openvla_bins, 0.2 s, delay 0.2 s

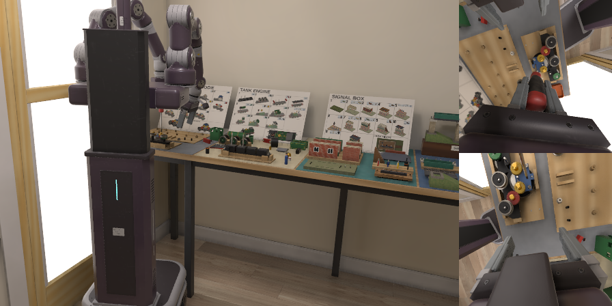R -222 -148 2046, -31 88 36, 37 -23 90, 94. L -346 -258 2075, -4 97 25, -75 14 -64, 30. Base. Camera 507, 3 -97 -26

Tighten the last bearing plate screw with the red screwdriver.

128 128 128 128 128 128 255 131 129 126 132 43 106 56 128 128 128
